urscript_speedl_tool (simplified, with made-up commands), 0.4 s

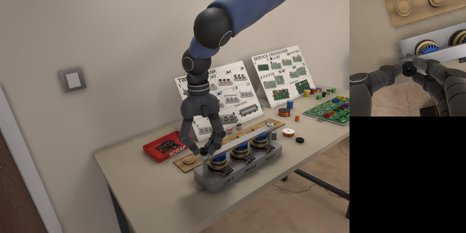R 45 379 606, 0 100 -1, 98 0 22, 19, tips 0 -21 176, 15 20 178, -15 20 178. Base. Camera 1382, -4 40 92, 99 11 0

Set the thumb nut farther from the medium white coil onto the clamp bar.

speedl(in_tool([0.006, 0.000, 0.000, 0.00, 0.01, 1.95]), a=5)
rq_move(249)
set_thumb([0.000, 0.000, 0.000])
set_index([0.000, 0.000, 0.000])
set_middle([0.000, 0.000, 0.000])
set_base([0.000, 0.000, 0.000])
